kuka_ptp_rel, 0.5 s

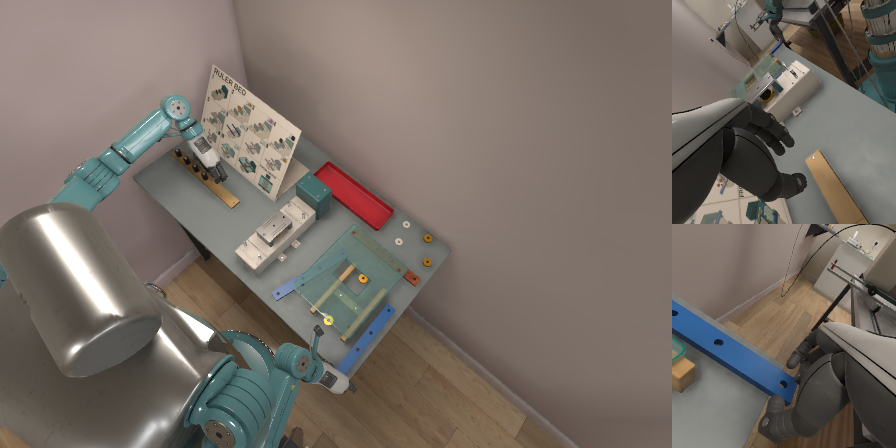R joints -31 11 -3 133 -32 -96 110, 224 -368 5, 25 -4 -97, -17 -99 0, 25, tips 16 19 106, 16 75 108, 6 44 74. L joints 58 32 -35 63 85 -98 -84, 518 254 136, 0 0 -100, 20 98 0, 34, tips 15 -22 124, 24 -72 125, 6 -72 125. Torso joints 344. Base. Camera 111 -334 1120, 41 16 -90, 49 -87 7

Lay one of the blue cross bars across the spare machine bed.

R: PTP_REL {A1 12.71, A2 0.40, A3 0.96, A4 -7.59, A5 3.06, A6 -6.69, A7 -5.58}
R: GRIP(25.7)
L: PTP_REL {A1 -0.09, A2 0.11, A3 0.06, A4 0.29, A5 0.06, A6 -0.01, A7 0.14}
L: GRIP(35.0)
